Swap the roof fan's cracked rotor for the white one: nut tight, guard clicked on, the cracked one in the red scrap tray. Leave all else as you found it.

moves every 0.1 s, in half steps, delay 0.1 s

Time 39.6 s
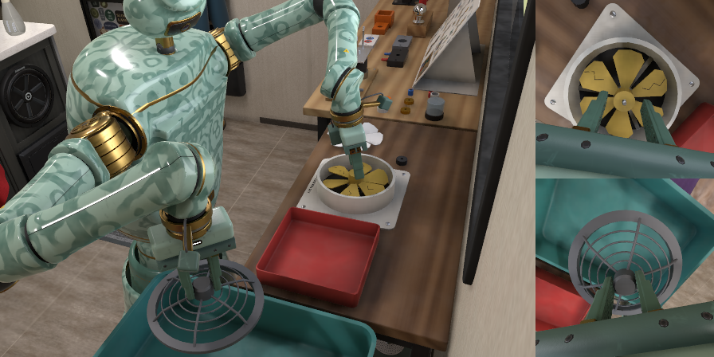C535 R466641377500600500407500463031e399610367 L540662479517598501505500400048e532585547

L500512500
hold
hold
L499498502500500500460
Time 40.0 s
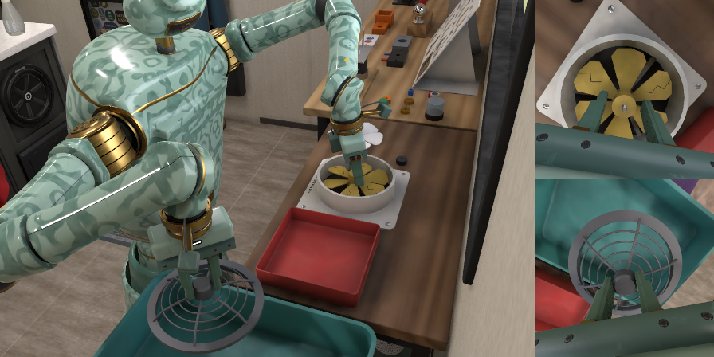C535 R466641377500600500407500463031e399610367 L541665479517598501505500400048e533587547

L499498502500500500460
L499498502500500500471
hold
hold
L498488499
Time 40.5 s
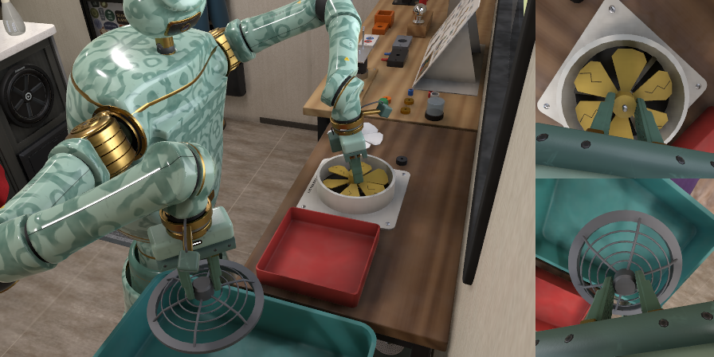C535 R466641377500600500407500463031e399610367 L541665479517598501505500400029e533587547

L498474499
L497460501
L498450499
L494444486500506500500
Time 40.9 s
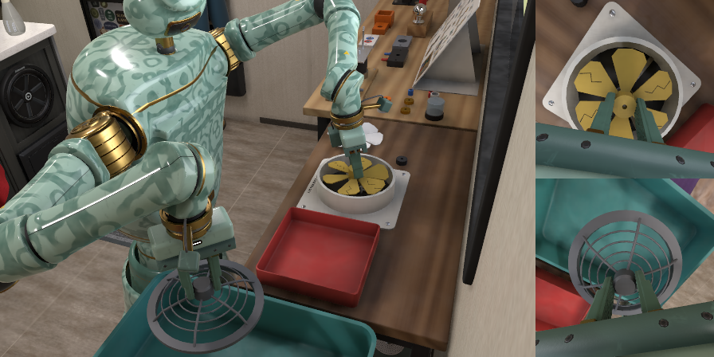C535 R466641377500600500407500463031e399610367 L540660479517598501505500400029e532584547

L485446468500512500500
L472466439500520500500
L462488419500528500500
L459500411500534500500
